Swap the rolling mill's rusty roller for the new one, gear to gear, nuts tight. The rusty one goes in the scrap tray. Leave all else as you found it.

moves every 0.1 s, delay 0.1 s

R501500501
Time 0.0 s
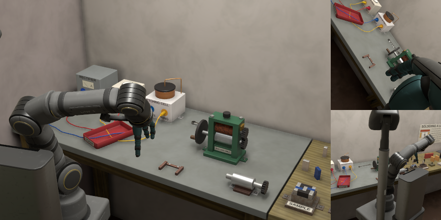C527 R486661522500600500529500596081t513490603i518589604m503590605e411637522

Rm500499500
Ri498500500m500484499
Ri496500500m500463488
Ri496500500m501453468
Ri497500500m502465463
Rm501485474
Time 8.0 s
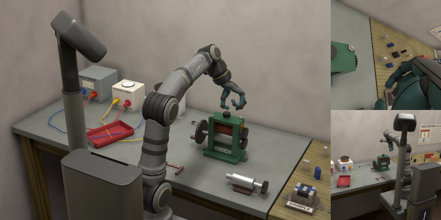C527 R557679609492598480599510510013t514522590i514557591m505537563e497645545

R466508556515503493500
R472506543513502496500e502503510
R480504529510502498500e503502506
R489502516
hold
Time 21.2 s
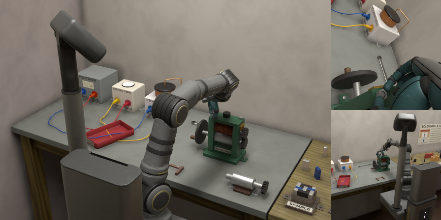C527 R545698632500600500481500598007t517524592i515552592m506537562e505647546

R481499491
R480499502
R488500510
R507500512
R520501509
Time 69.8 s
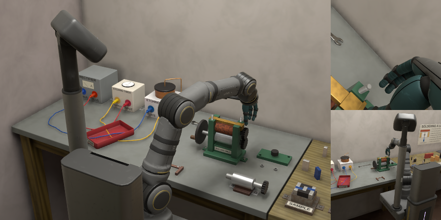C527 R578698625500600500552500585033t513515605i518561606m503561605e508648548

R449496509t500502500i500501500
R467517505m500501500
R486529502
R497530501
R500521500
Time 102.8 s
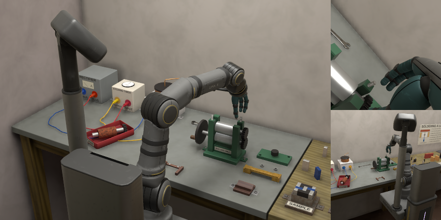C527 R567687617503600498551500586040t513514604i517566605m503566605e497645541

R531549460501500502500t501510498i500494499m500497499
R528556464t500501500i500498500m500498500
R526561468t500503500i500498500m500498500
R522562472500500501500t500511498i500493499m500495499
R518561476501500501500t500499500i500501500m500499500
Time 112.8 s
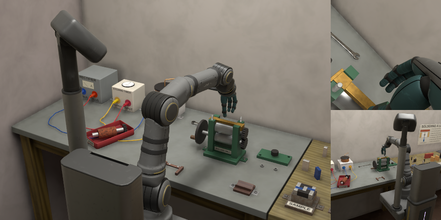C527 R559690628499600499553502585038t512514605i518565606m503565606e497645545

R559490491501500500500t500486500i500513500m500514500
R563508490i500508499e529515527
R562526489
R557542490501499499500
R552552491
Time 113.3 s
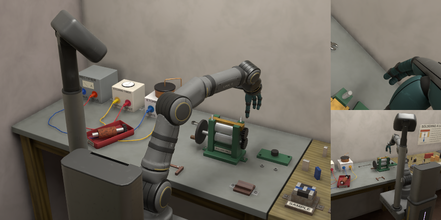C527 R582690625498600499552502585070t512498605i518580605m503581606e507650555

R547558492
R542562493
R536562494
R529559495500500499500
R520550496
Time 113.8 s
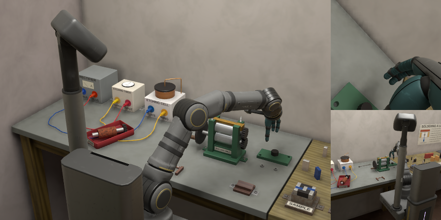C527 R600714621499600500552501586071t512498605i518581605m503581606e520658561

R512539498
R505523499
R502511499
hold
hold
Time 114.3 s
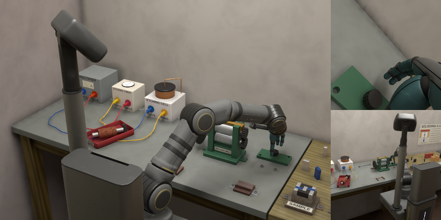C527 R604727621500600500552501586071t512498605i518581605m503581606e525663562

hold
hold
hold
hold
R499500501
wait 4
R500509499
R499519499
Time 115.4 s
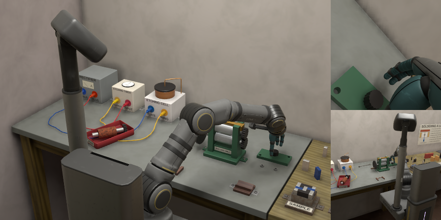C527 R604727621500600500552500586071t512498605i518581605m503581606e525663562

R499525499
R500523499
R500515500
R500509500
R500504500
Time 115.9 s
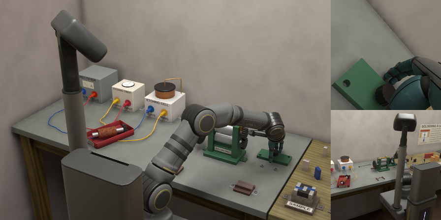C527 R604735621500600500552501586071t512498605i518581605m503581606e527664562

hold
hold
R501501500500500500500t500501500i500497500m500498500
Rt500504500i500494500m500495500
hold
Rt500503500i500494500m500495500
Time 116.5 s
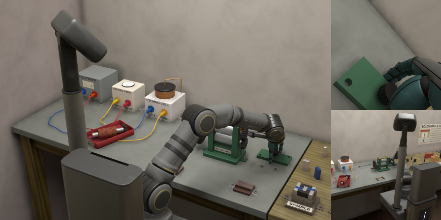C527 R604736621500600500552500586067t512499605i518578605m503580605e527665562

Rt500503500i500494500m500495500
Rt500503500i500494500m500495500
Rt500503500i500499500m500495500
Rt500503500m500495500
Rt500503500m500495500
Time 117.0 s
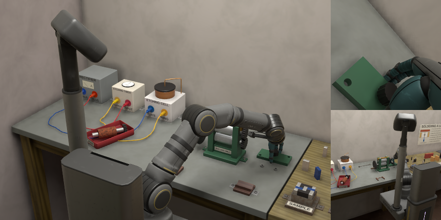C527 R604736621500600500552500586057t513504605i518573605m503575605e527665562

Rm500495500
Ri500496500m500499500
Rt501513500i500489500m500495500
Rt501524497i500483499m500492499
Rt502527496i500481498m500490499
Rt502527495i499480497m500490498
Rm501489498
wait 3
R499497500
R499492500
R499482500
R500470500
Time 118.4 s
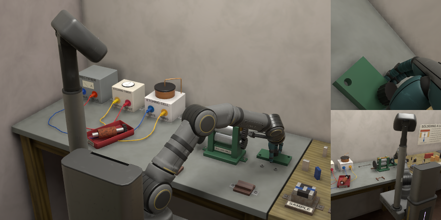C527 R604735621500600500552500586052t513507605i517571605m504572605e527665562

R500454500
R499441500
R497431500
R495426500
R490425501
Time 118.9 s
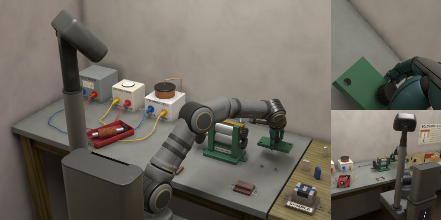C527 R604719621500600500552500586052t513507605i517571605m504572605e524661561

R484427502
R473432504
R461441506
R448456508500501501500
R438472510
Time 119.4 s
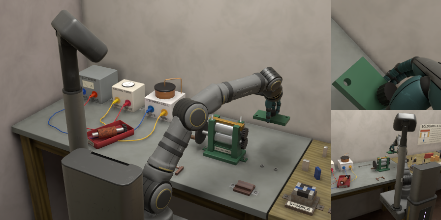C527 R596691622500600500552500586052t513507605i517571605m504571605e518657559

R432488511
R431499511
R435507511
R442511509
R457512507
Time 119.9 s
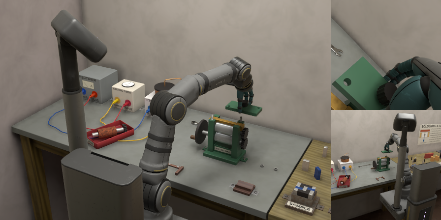C527 R570686626499600500553500585052t513507605i517571605m504571605e502647550

R471511505
R486507502
R494503501t500528495i500481497m500491499
hold
hold
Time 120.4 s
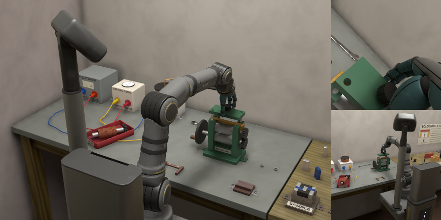C527 R558690629499600500552501585052t513507605i518571605m504572605e497645544

hold
hold
R500501500500500499500
R500504501500500498500
R500506501t503527495m500490498
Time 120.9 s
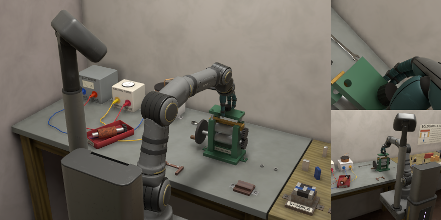C527 R558691629499600500552501585052t512507605i518571605m504572605e497645545

R501507500
R501509499
R501512499
R500511500500501500500
R500509500
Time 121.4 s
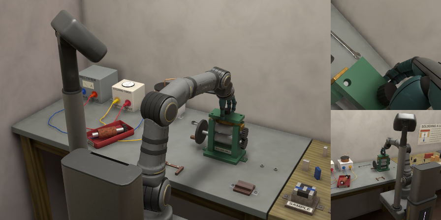C527 R558694629501600500552500585052t513507605i518571605m504572605e497645544

R500505500
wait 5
R501499499
hold
hold
R501501499t502521497i499486498m500493499
Rt500507500i500495500m500498500
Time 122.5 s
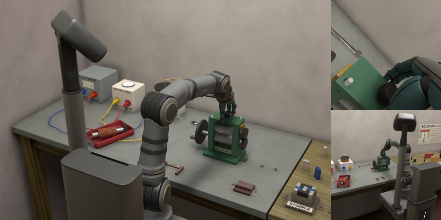C527 R558698629501600500553500585052t513506605i518571605m504572605e497645545

Rt500499500i500501500m500501500
Rt500499500i500501500m500501500
Rt500499500i500502500m500502500
R500500500t500498500i500502500m500502500
Rt500494500i500505500m500506500
Rt500492500i500508500m500508500
Rt500495500i500506500m500505500
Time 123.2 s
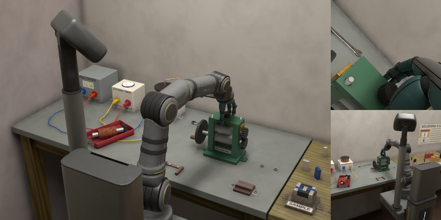C527 R558698629501600500553500585064t513501605i518576605m503577605e497645545

hold
R501498500
R501490500t500501500
R501481500
R501473500
R501471500
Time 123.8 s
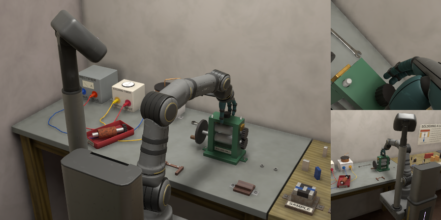C527 R558696629501600500553500585070t513498605i518581605m503580605e497645544

R500478500
hold
R500496500
hold
hold
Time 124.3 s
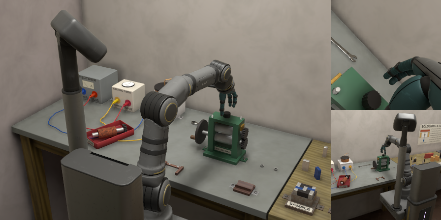C527 R558688629501600500553500585070t513498605i518581605m503580605e497645544

Ri499500500
Rt500498500i498503500m500488498
Rt500495500i497506500m500467485
Rt500493499i496507499m501462469
Rt500494499m502472462
Ri498502499
hold
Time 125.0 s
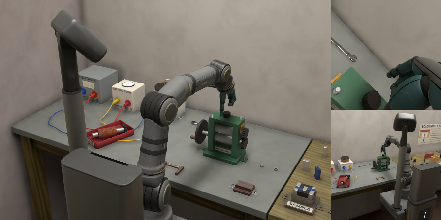C527 R558688629501600500553500585061t513492604i514588604m504543582e497645544

Rm500499496
hold
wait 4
R505497497500499500500t500508501i500495501
R511495494500497500500t500512497i500489495
R522495487500494500500t500514491i500489491
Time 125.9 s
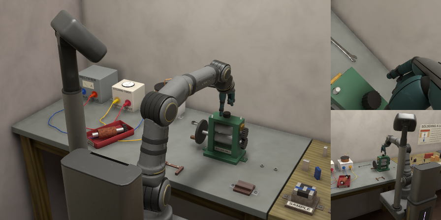C527 R558688629501600500553500585057t513492604i513585605m505537563e497645544

R533496480500491500500t500512487i500492488
R544499473500489500500t500510489i500492489
R550504469500487500500t500511494i500490494
R551515469500486500500t501511498i501490497
R549528470500485500500t501510500i501493500e528512516
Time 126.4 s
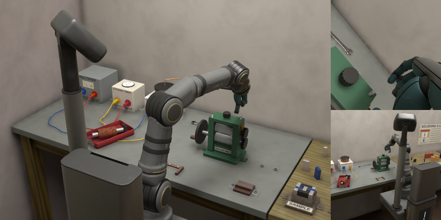C527 R571687621501600500543500591027t513512591i513566592m505537563e501646547

R545540472500485500500t501507500i501495500
R541548474500484500500i500495500
R538553477500484500500t499497499i500496499m500500499
R535556479500484500500t499496500i500498500
R532558481500485500500t500501500
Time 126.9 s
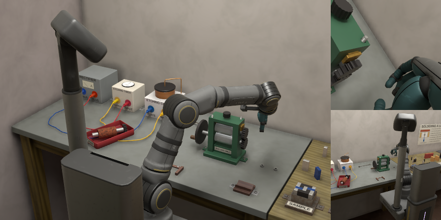C527 R589702609500600500522500598013t514522591i514557591m505537562e514652553

R528560482500485500500t501505498i501494498m500500499
R523558485500486501500t501501500i500499500m500500501
R519554488500487500500t500502499i500498499m500500501
R513545492500489500500t500500501i499503501
R507534495500492500500i500502501
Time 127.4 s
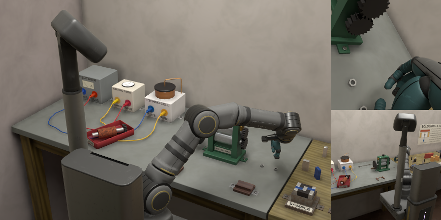C527 R600726602500600500501500600011t514522590i515554591m505536562e529663555

R503520498
hold
hold
R500500500
hold
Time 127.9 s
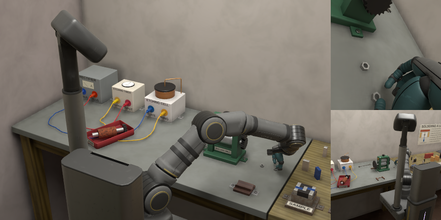C527 R602735601500600500494500600011t514523591i515556592m505537562e534667556

hold
hold
hold
R500499501
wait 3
R500505500500499500500
R500510499500498500500
R500513499
R500512500t500503500i500497500
R500509500t500505500i500495500
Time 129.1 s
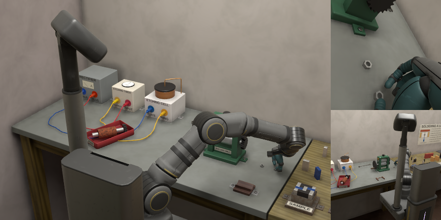C527 R602737601500600500493500600011t514523591i515556592m505537562e534668556

R500506501i500495500
R500503500i501495500
Ri501495500
Rt500498500i500499500
Rt501499499i500499499m500500499
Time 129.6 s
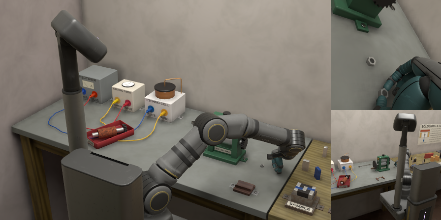C527 R602739601500600500493500600004t514527591i515550592m505537562e535669556

Rt501502498i500498498m500500497
Ri500498499
R500499500t500504499i500497500m500500497
R500495500t500503499m500500497
R500489500
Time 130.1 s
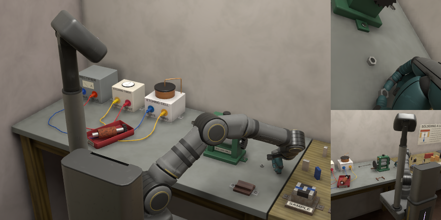C527 R602739601500600500493500600003t515527590i515549591m505537559e535669556

R499482501500499500500t501503499i501496498m500500497
R497473503501498500500
R494462506500496500500m500500498
R489451510500495500500e488489502
R483442514500493500500
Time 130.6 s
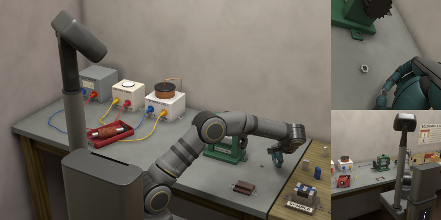C527 R601733602500600500492500600003t515527590i516549591m505537556e533667555

R477438519500492500500
R473437522500492500500
R469438525500492500500
R467440527500492500500
R464446530500492500500
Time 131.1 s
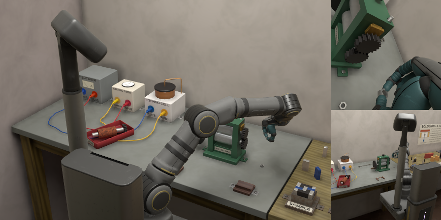C527 R593710608500600500482500598003t515527590i516549591m505537555e527661556

R461454532500492501500
R461470533500493501500
R462488531500494501500
R469505526500495500500
R479514517
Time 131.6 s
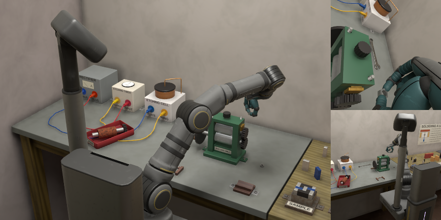C527 R578691621500600500471500596003t515527590i516549591m505537555e522659559

R489514509501498500500
R496509503
R499504501
R500501500500500500500
hold
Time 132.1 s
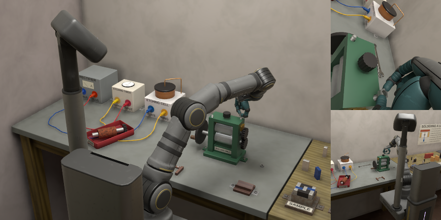C527 R571695626500600500468499595003t515527590i516549591m505537555e518657559

hold
R501501501
R502502501
R502503501
R501503500
R500503500
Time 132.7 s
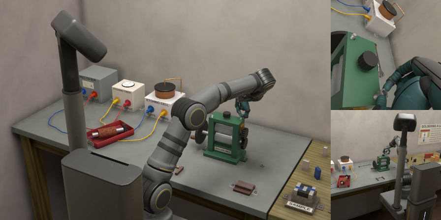C527 R571696627500600500468500595003t515527590i516549591m505537555e519657559

R500503500
R500503500
R500503500
R500503500
hold
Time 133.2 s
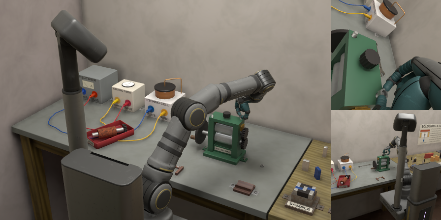C527 R571697627500600500468500595003t515527590i516549591m505537555e518657559

hold
Rt499503499i500496498m500501499
hold
R501500500
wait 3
R501500499500511500500t500506498i501493497
R500500499500522500500t501509497i502491496
R500500498500532500500i502491495m500500499
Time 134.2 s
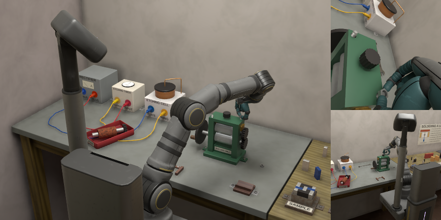C527 R571697627500600500472500596003t514527590i515549591m505538554e518657559

R500500498500533500500t500507497i501493496
R500501498500525500500t500502499i500497499m501500500
R500502499t500499500i499500500m500500501
R505503499t500498500i500501500
R509502499
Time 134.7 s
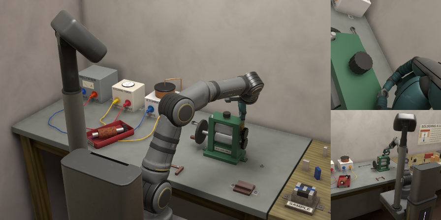C527 R571697626500600501506499600004t514527590i515550592m506538554e509651554

R511502502
R507500505
R493500506t501501500i500501500m500500501
R480499504m500499504
R479500496m500500505
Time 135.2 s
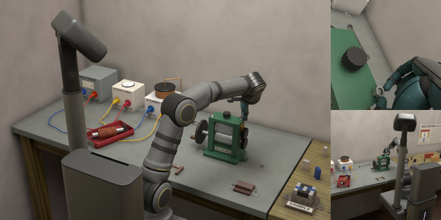C527 R573698628500600500507500600006t513526590i515551592m505538555e511652556

R485499490m500499504
R504500490t502503500m500500502
R520500492t501501500m500500502
R522500503m500500502
R515500509m500500502
